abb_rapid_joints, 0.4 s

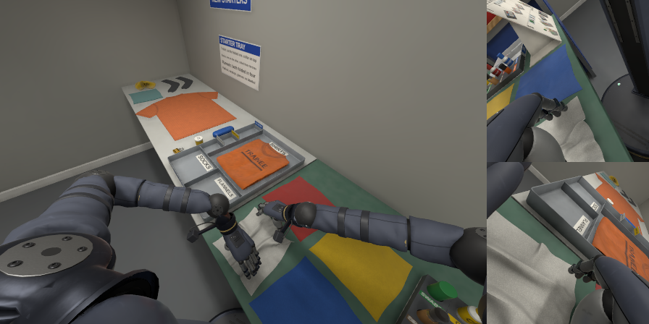R joints 74 16 -114 91 50 -28 33, 466 73 45, 1 1 -100, 41 91 2, 96, tips 15 -12 123, 21 106 124, 4 106 125, -13 107 122, -28 104 102. L joints 47 55 -87 116 89 -51 -66, 297 130 44, -1 -2 -100, 41 91 -2, 96, tips 15 12 123, 21 -106 124, 4 -106 125, -13 -107 121, -28 -104 102. Torso joints 800. Base. Head 24 44. Camera 125 34 695, 66 29 -69, 41 -91 0
T_ROB_R: MoveAbsJ [74.4,16.1,-114.1,90.8,49.9,-27.8,33.4], vmax, fine, tool0;
T_ROB_R: g_MoveTo 96.0;
T_ROB_R: Set_thumb [15.2,-12.3,122.8];
T_ROB_R: Set_index [20.9,105.7,124.2];
T_ROB_R: Set_middle [3.9,106.5,124.9];
T_ROB_R: Set_ring [-12.8,106.6,121.6];
T_ROB_R: Set_little [-28.2,104.3,102.3];
T_ROB_L: MoveAbsJ [47.0,54.7,-86.8,115.7,88.8,-51.5,-65.8], vmax, fine, tool0;
T_ROB_L: g_MoveTo 96.0;
T_ROB_L: Set_thumb [14.9,12.2,122.9];
T_ROB_L: Set_index [21.2,-105.9,124.1];
T_ROB_L: Set_middle [3.9,-105.8,125.2];
T_ROB_L: Set_ring [-12.7,-106.7,121.4];
T_ROB_L: Set_little [-28.4,-104.2,102.4];
Set_torso [799.5];
Set_base [0.0,0.0,0.0];
Set_head [24.0,43.9];

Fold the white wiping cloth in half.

T_ROB_R: MoveAbsJ [71.8,16.5,-114.4,89.1,47.9,-26.4,33.0], vmax, fine, tool0;
T_ROB_R: Set_thumb [14.9,-12.0,122.9];
T_ROB_R: Set_index [20.8,105.6,124.3];
T_ROB_R: Set_middle [4.0,105.7,125.3];
T_ROB_R: Set_ring [-12.7,107.0,121.5];
T_ROB_R: Set_little [-28.5,104.1,102.0];
T_ROB_L: MoveAbsJ [45.5,54.0,-86.9,111.9,90.0,-50.6,-70.0], vmax, fine, tool0;
T_ROB_L: Set_thumb [14.9,12.1,122.9];
T_ROB_L: Set_index [21.3,-106.7,123.9];
T_ROB_L: Set_middle [3.8,-105.8,125.1];
T_ROB_L: Set_little [-28.3,-104.4,102.4];
Set_base [0.1,0.0,0.0];
Set_head [23.9,43.9];
